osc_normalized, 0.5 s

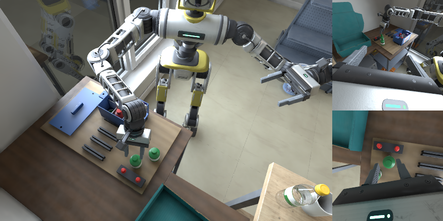R 619 -156 128, 35 -1 -94, -2 -100 0, 46. L 386 300 320, 32 -89 -32, -95 -28 -17, 110. Base. Camera 853 -41 837, -53 -3 -85, -13 99 5

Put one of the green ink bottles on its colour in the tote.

[0.006, 0.000, -0.211, 0.000, 0.000, 0.014, 0.16, 0.000, 0.000, 0.000, 0.000, 0.000, 0.000, -1.00, 0.000, 0.000, 0.000]
